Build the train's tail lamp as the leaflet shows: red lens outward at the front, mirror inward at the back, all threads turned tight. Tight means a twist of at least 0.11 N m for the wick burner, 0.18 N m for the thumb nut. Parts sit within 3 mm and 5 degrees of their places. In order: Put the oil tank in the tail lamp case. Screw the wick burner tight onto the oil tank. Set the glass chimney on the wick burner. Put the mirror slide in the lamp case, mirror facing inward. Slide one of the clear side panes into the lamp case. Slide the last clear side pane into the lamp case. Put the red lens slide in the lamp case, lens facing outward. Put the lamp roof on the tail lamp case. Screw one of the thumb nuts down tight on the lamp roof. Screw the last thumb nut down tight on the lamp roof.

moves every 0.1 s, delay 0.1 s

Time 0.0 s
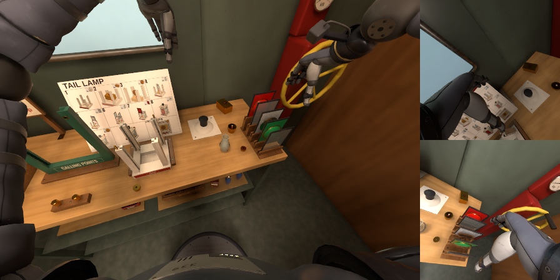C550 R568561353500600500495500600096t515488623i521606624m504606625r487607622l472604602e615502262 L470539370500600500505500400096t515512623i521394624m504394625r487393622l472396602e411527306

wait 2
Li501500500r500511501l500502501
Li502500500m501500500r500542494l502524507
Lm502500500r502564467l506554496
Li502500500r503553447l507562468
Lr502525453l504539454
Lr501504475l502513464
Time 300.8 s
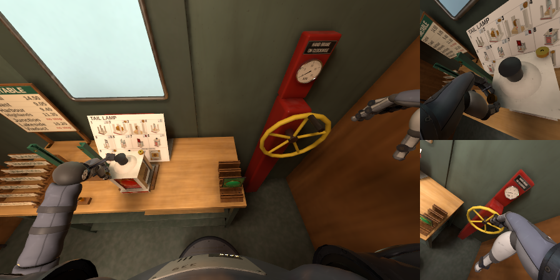C550 R596561307500600500495500600096t515488623i521606624m504606625r487607622l472604602e636568240 L383645323500600500560500420024t522472624i523433625m506434625r490460562l478460556e395621225

L500500500m500499500
hold
L501501501t493500501i500502500m500501501r500500504l501501504
L502501501t493498501i500505500m500504501
L502500501t494500500
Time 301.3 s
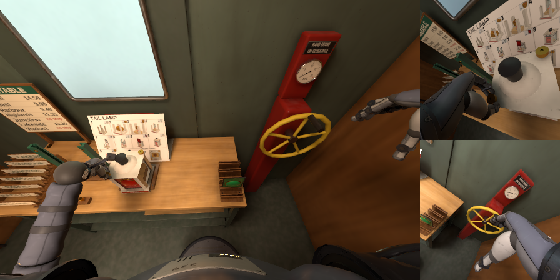C550 R596561307500600500495500600096t515488623i521606624m504606625r487607622l472604602e636568240 L384645323500600500560500420023t520472624i523435625m506434625r490460564l479461558e395621226

Lt497502500i500505500
L500501500m500500499
L500501500500509500500t500491498i500502499m500504498
L501501499500521500500t501483496i499506498m500508497r500500497l500500498
L501501499500527500500t501477493i499509496m499511496l501500497
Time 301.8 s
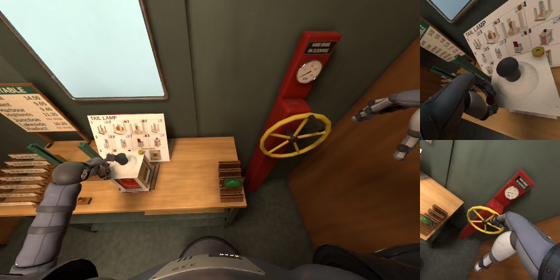C550 R596561307500600500495500600096t515488623i521606624m504606625r487607622l472604602e636568240 L384645324500600500552500415020t516472624i523439625m506436625r490460566l479461559e395620226

L500500499500528500500r500500497
L499500499500528500500t499481494i499509497m500511496r500500497l501499497
L500500500500527500500r500500497e481481495
L500500500500519500500t495483494i498509497l500500498
Lr500500497l500500498
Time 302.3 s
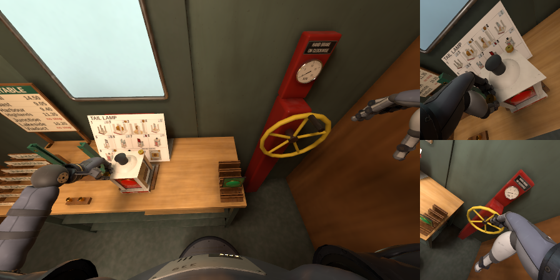C550 R596561307500600500495500600096t515488623i521606624m504606625r487607622l472604602e636568240 L384645323500600500505500400015t521469624i524440625m506438625r490460561l479460555e384610220

Lt492482494l500500498
hold
Lt495486496i499507498m500509497r500499498l500500499
Lt497494498i500503499m500504498r500499500
Lt500501500i500499500m500499500r500500501l500500501
Lt500502500i500498500m500498500
Lt500503500i500497500m500497500
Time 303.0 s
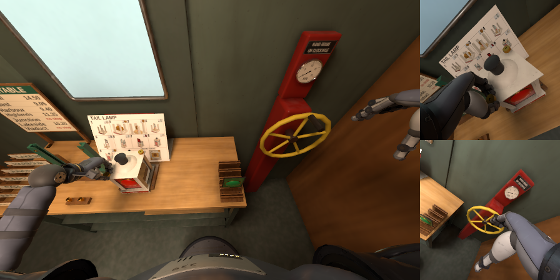C550 R596561307500600500495500600096t515488623i521606624m504606625r487607622l472604602e636568240 L384645323500600500502500400017t522470624i524439625m506437625r490460559l479460553e382608220

Lt499504500i500496500m500496500
Lt497505500i500494500m500494500r500500502l500500502
Lt495503500i500494500m500494500r500501503l500500503
L499500500t495502500m501495500r500500502l500500503
Lm501497500r500500502l500500503
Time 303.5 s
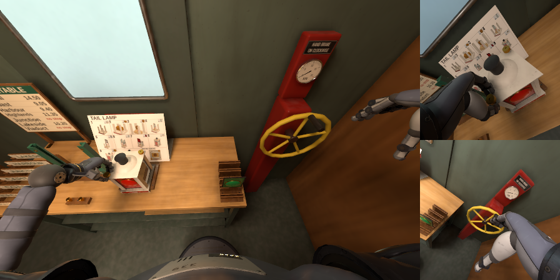C550 R596561307500600500495500600096t515488623i521606624m504606625r487607622l472604602e636568240 L384645323500600500502500400029t518475624i524432625m506430625r490460562l478460556e382608220

L500500500500499500500t498501500m501500500r500500502
L500500500500486500500m500501500
L500500501500470500500r500500502l501500501
L500500501500460500500i500499501m499501501
L500500501500459500500r500500502l501500501
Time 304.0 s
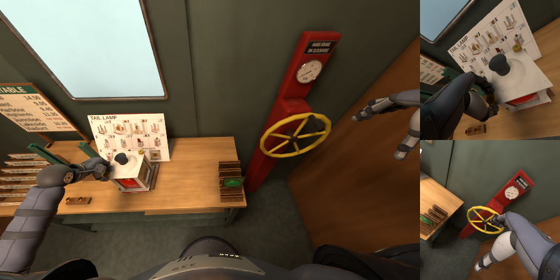C550 R596561307500600500495500600096t515488623i521606624m504606625r487607622l472604602e636568240 L384645323500600500531500405031t516476624i524431625m507429625r491460564l479460559e387613221

L500500501500472500500
L500500501500488500500m500501500r500499501
hold
hold
hold
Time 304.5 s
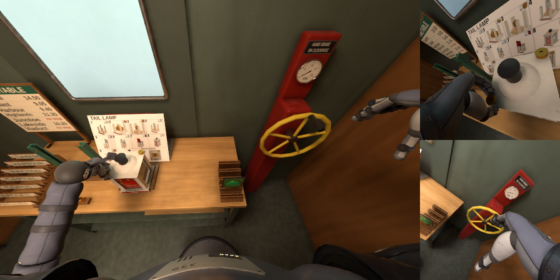C550 R596561307500600500495500600096t515488623i521606624m504606625r487607622l472604602e636568240 L384645324500600500561500420031t516476624i524430626m506431626r491460566l479460559e395621226

hold
Lt499499500i500502499m500501499
L500501500t500489498i499507498m500506498r499500499l500500499
Lt502476493i498514497m500512496r499500497l500500497
Lt504465486i498518494m499517493
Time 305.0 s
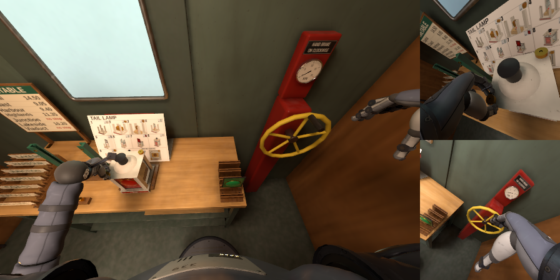C550 R596561307500600500495500600096t515488623i521606624m504606625r487607622l472604602e636568240 L384645324500600500560500420024t515473624i523434624m506434624r490460565l479460559e395621226

Lt503473490i499511497m500511496r500500497
Lt501482494i499507498m500509497r500500497l501499498
Lt502477492i498509498m500512496l501499498
Lt503469487i498513496m499516494r500500497l500499498
Lt503468486i498514495m499516493r500499497l500500498
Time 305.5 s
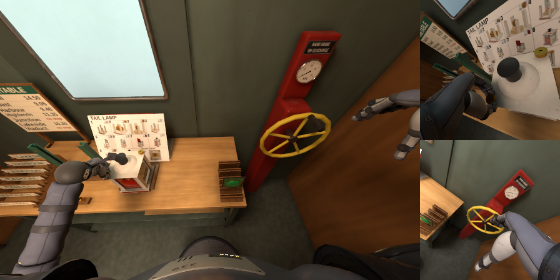C550 R596561307500600500495500600096t515488623i521606624m504606625r487607622l472604602e636568240 L384645324500600500560500420017t516470623i523438624m506436624r490460561l479459555e395621226

Lt503465485i498516494m499518492l500500498
L499500500500502500500r500499497l500499498
L499500500500508500500l500499498
L499500500500512500500
L498500499500514500500t499468485i498513495m502518492r500499499l500500499
